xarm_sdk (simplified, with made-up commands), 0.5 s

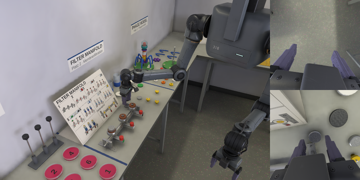R 427 -465 49, 0 0 -100, -93 -37 0, 53. L 438 274 61, 0 0 -100, 0 -100 0, 94. Base. Camera 1116 437 904, -54 -63 -56, -76 65 0
right.set_servo_cartesian([427.3, -465.3, 48.6, -179.9, -0.2, -68.0])
right.set_gripper_position(476)
left.set_servo_cartesian([437.8, 274.5, 61.3, 180.0, 0.0, 0.0])
left.set_gripper_position(850)
base.move(0.0, 0.0, 0.0)

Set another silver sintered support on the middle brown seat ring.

right.set_servo_cartesian([427.1, -465.2, 14.0, -180.0, -0.1, -68.0])
left.set_servo_cartesian([437.7, 274.7, 61.3, 180.0, 0.0, 0.0])
base.move(0.1, 0.0, 0.0)
